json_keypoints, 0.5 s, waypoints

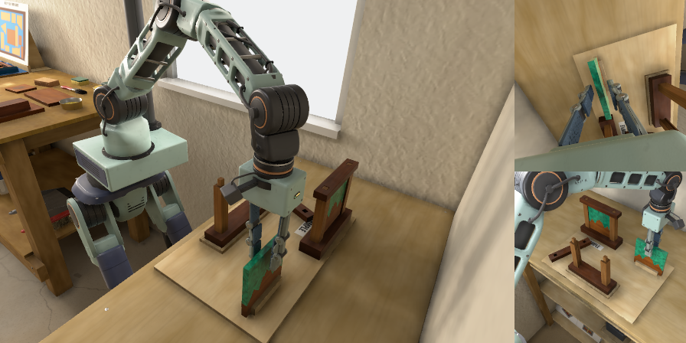R 620 -53 129, 0 0 -100, -99 -11 0, 34. Camera 890 -409 565, -56 66 -51, 74 67 5
{"arm": {"points": [620.4, -52.8, 249.3, 647.4, -49.9, 129.3, 593.3, -55.8, 129.3]}}

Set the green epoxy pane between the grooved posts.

{"arm": {"points": [620.3, -52.7, 249.3, 630.5, -51.7, 129.3, 610.1, -53.9, 129.3]}}
